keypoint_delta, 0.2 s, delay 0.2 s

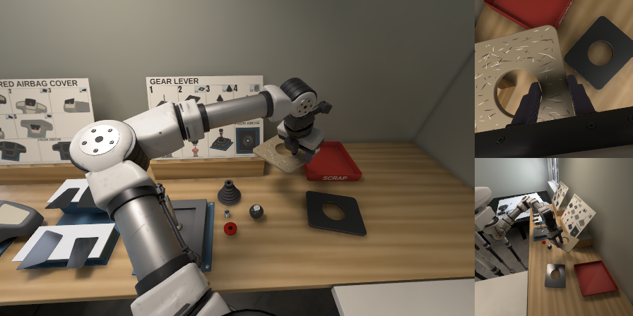R 194 369 464, 31 91 27, 67 -1 -74, 39. Base. Camera 576, 0 63 77, 100 0 0

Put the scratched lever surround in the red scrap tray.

R573512571530499482498499482 B500500500
